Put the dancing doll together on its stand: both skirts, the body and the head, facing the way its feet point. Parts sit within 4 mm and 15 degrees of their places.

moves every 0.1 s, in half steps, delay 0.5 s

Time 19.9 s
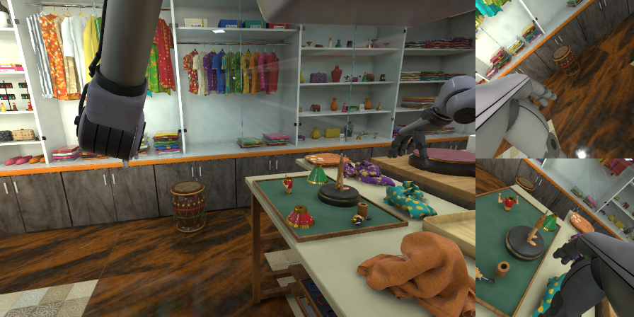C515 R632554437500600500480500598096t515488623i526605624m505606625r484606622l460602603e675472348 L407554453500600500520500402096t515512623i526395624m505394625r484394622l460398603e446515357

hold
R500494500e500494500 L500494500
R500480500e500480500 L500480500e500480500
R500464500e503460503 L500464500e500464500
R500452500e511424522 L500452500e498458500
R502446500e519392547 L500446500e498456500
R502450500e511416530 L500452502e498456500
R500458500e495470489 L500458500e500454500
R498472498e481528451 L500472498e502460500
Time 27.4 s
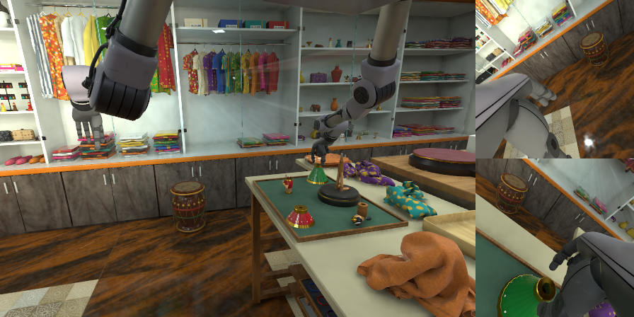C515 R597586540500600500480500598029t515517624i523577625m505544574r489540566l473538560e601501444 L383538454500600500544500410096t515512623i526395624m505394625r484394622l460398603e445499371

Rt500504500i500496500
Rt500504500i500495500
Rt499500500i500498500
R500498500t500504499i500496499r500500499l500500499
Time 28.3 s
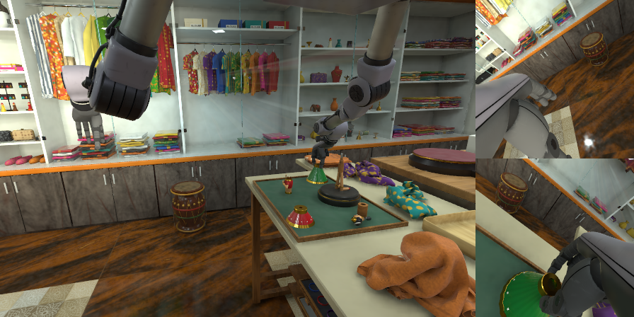C515 R597588540500600501480499598018t515522625i522567626m505544574r489540566l473538560e600500446 L383538454500600500544500410096t515512623i526395624m505394625r484394622l460398603e445499371

R502416454m500500497r500500497l500500498
R505414450m500500497r500501497l500500498
R504414446
R505414439m500500497r500501498l500501498
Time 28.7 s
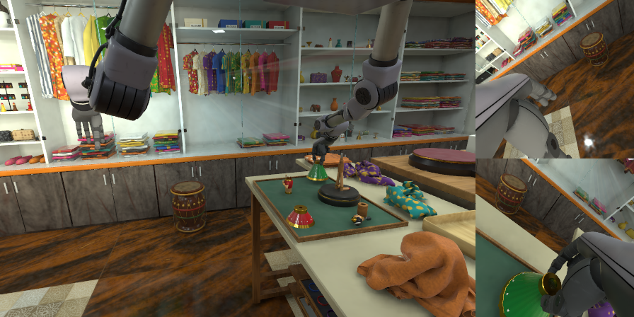C515 R597581538500600501480499598016t515525624i522567626m505544571r489540562l473538556e607503437 L383538454500600500544500410096t515512623i526395624m505394625r484394622l460398603e445499371

R504416438
R504420438
R505422433m500501498r500501499l500501499
R508428426
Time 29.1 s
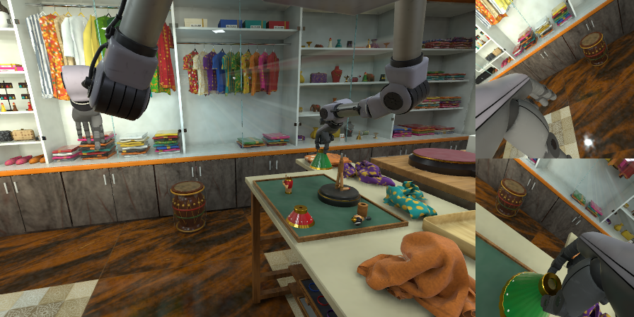C515 R598563529500600501480499598016t514525624i522567625m505544567r488541558l473538554e622504424 L383538454500600500544500410096t515512623i526395624m505394625r484394622l460398603e445499371

R507438423498500500500
R507452414
R506468410
R504496419
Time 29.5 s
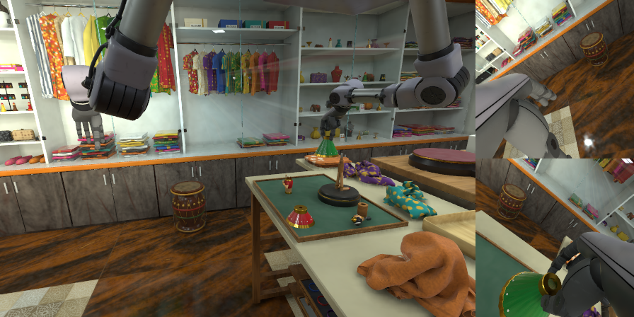C515 R599546515500600501480499598016t514525624i522567625m505544564r488541557l473539552e640496415 L383538454500600500544500410096t515512623i526395624m505394625r484394622l460398603e445499371

R502518436
R502530456
R502526475
R502514489
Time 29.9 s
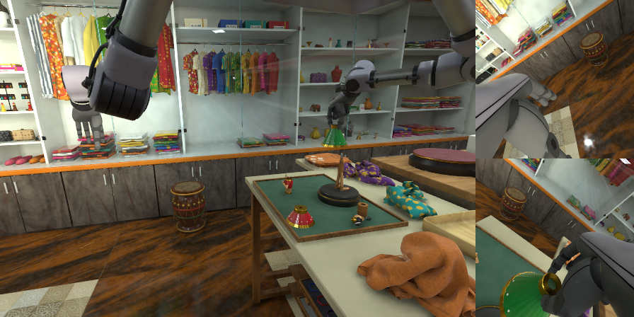C515 R601534498501600501480499598016t514525624i522567625m505545563r488542556l472539551e660475410 L383538454500600500544500410096t515512623i526395624m505394625r484394622l460398603e445499371

hold
hold
hold
hold
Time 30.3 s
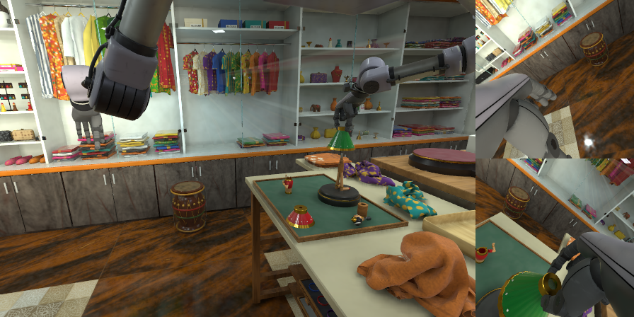C515 R601537486500600501480499598016t514525624i522567625m505545563r488542556l472539551e661474402 L383538453500600500544500410096t515512623i526395624m505394625r484394622l460398603e445499371

hold
R500516500
R500534500
R500556498t504513497i499487496r500501499l500501499
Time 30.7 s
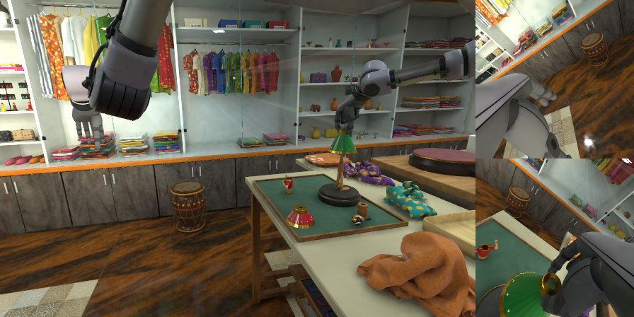C515 R601538485500600501480500598016t514525624i522567625m505545563r488542556l472539551e661475402 L383538454500600500544500410096t515512623i526395624m505394625r484394622l460398603e445499371

R500566498502500500500
R499568496
R499562496502500502500
R500546500
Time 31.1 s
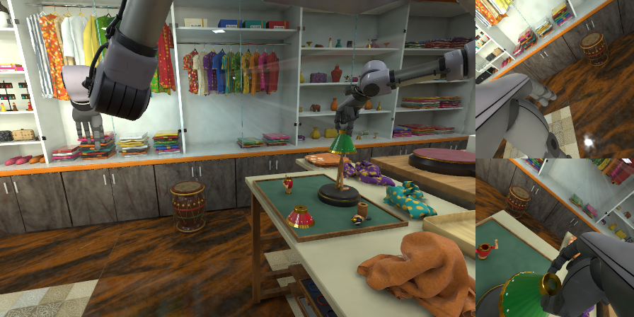C515 R602541485500600500480500598016t514525624i522567625m505545563r488542556l472539551e658480398 L383538454500600500544500410096t515512623i526395624m505394625r484394622l460398603e445499371

R500536500502500500500
R500530500
R500530500
R500530500
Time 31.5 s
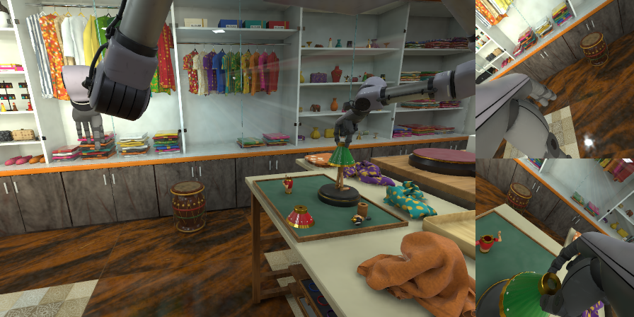C515 R601554485500600501480499598016t516525624i522567625m505545563r488543555l472540550e646492390 L383538453500600500544500410096t515512623i526395624m505394625r484394622l460398603e445499371

R500530500t501513497
R500528498
R500526500
R500522500
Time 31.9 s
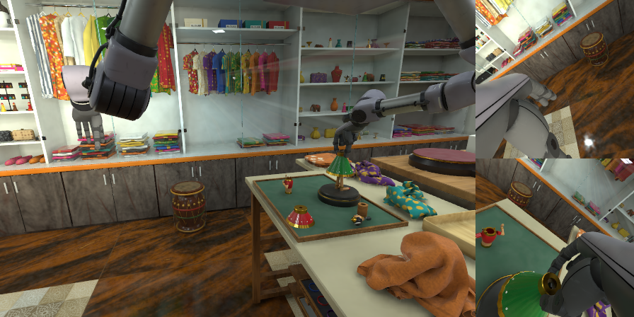C515 R601562485500600502480498598016t516525624i522567625m505545563r488543555l472540550e640496388 L383538454500600500544500410096t515512623i526395624m505394625r484394622l460398603e445499371

R500516500
hold
hold
hold
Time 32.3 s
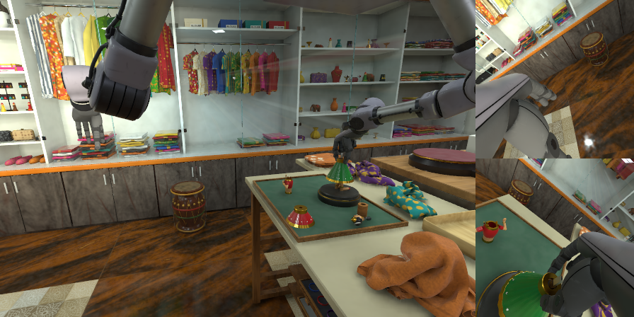C515 R601568485500600502480498598016t515525624i522566625m505545563r488543555l472540550e636498387 L383538454500600500544500410096t515512623i526395624m505394625r484394622l460398603e445499371

R500500500500498500500t501507499i499493498
Rt500499500i500499500
R500500500500498500500i500501500
R500498500
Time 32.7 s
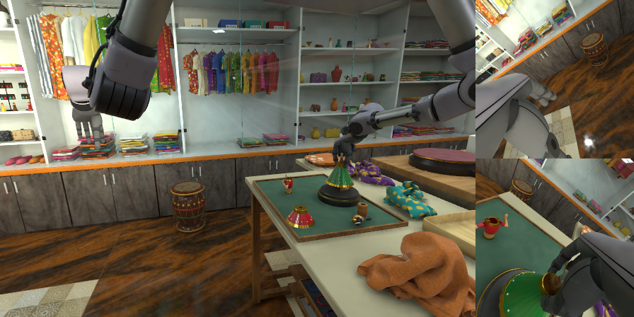C515 R601571485500600502480498598016t515525624i522566625m505545563r488543555l472540550e635499387 L383538454500600500544500410096t515512623i526395624m505394625r484394622l460398603e445499371

R500486500500502500500t501500500i500501500
R500472500t500499500i500501500
R498452498500502500500t500495500i500505500m500500501r500500501
R492442494500498500500t500491500i501509500m500499505r500498505l500499504
R470462476500480500500t500490500i501511500m500500506r500499505
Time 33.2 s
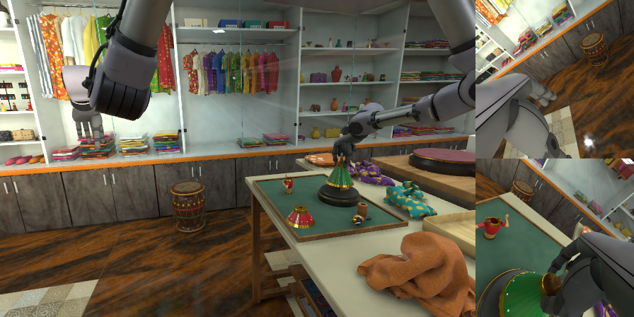C515 R601571485500600502479498598019t514523624i522568626m505545563r488543555l472540550e635499387 L383538454500600500544500410096t515512623i526395624m505394625r484394622l460398603e445499371

R447494457500460500500t500490500i501511500m500500506r500499505l500499504
R432516446498448500500t501493500i501508500m500500506r500499505l500499504
R432524446498444500500t500496500m500499505r500499504l500499504
R432528446500442500500t500498500r500499503l500499504
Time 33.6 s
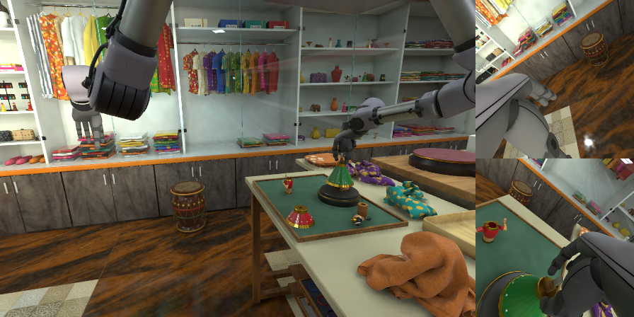C515 R601563484500600502480498598024t515520624i523572626m505545563r488543556l472540551e640496387 L383538454500600500544500410096t515512623i526395624m505394625r484394622l460398603e445499371

R434530445500442500500r500499502
R435532447498444500500
R436534451498444500500
R435538449498442500500
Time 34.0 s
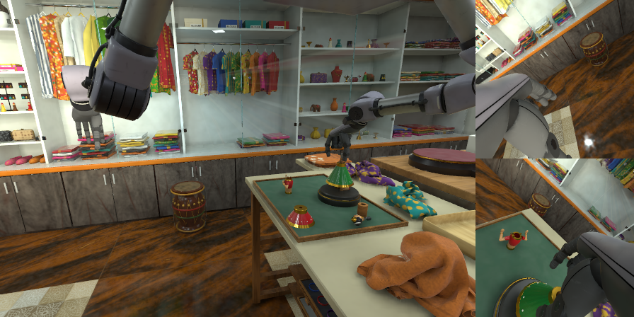C515 R590562475500600502453498588041t515509624i524584626m505544572r489541563l473539557e635497381 L383538454500600500544500410096t515512623i526395624m505394625r484394622l460398603e445499371

R437538449498442500500
R435540449498442500500
R438542451498442500500
R440546452498444498500
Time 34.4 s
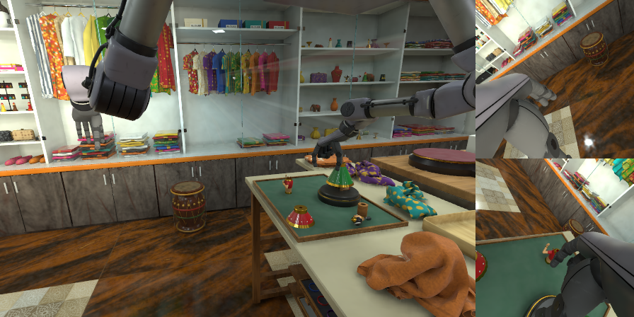C515 R576569464500600502422499562042t515507624i524585626m505543574r489540566l473538560e625502377 L383538454500600500544500410096t515512623i526395624m505394625r484394622l460398603e445499371

R445544455498446498500
R450542462498452500500
R460540470498460500500
R475534481498476500500
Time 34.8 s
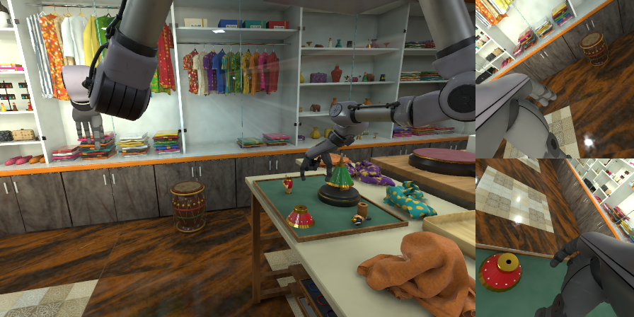C515 R563577453500600502403500525042t515507624i524585626m505543574r489540566l473538560e612507377 L383538454500600500544500410096t515512623i526395624m505394625r484394622l460398603e445499371

R487526489498490500500
R495514495
hold
hold
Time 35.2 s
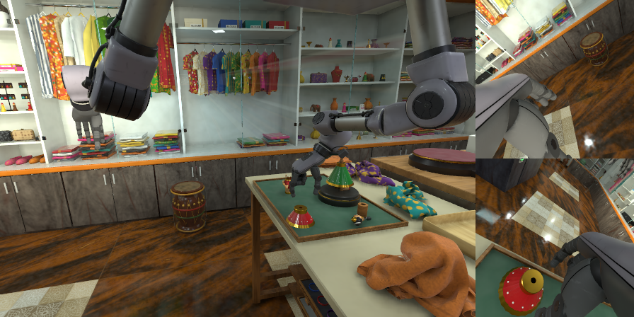C515 R552586444500600501401500488042t515507624i524585626m505543574r489540566l473538560e598510379 L383538454500600500544500410096t515512623i526395624m505394625r484394622l460398603e445499371

hold
R504514501t500502500i500497500
R504526501500498500500t500504500i499495500
R504530499
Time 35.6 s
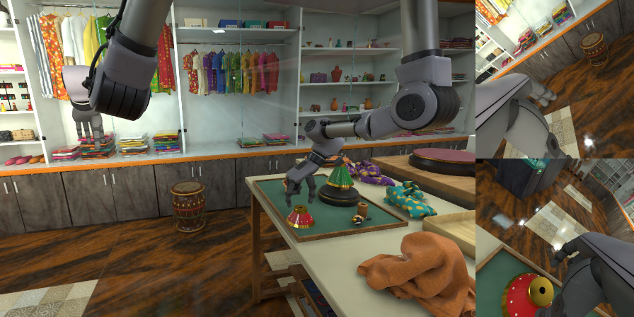C515 R550591442500600500402500481042t515507624i524585626m505543574r489540566l473538560e595511380 L383538454500600500544500410096t515512623i526395624m505394625r484394622l460398603e445499371

R500526500t500503500i499495500
R500516500t500503500i499495500
Ri499495500
Rt500503500i499495500
Rt500503500i499495500
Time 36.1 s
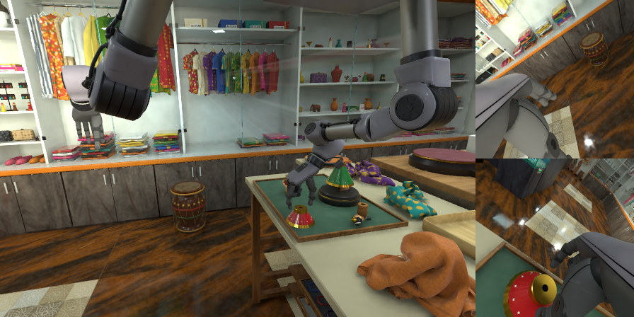C515 R550594442500600500402500480038t515510624i524582626m505543574r489540566l473538560e595511382 L383538454500600500544500410096t515512623i526395624m505394625r484394622l460398603e445499371

Rt500504500i499495500
Rt500504500i499495500
Rt500501500i500499500
Rt500505500i499495499l500500499
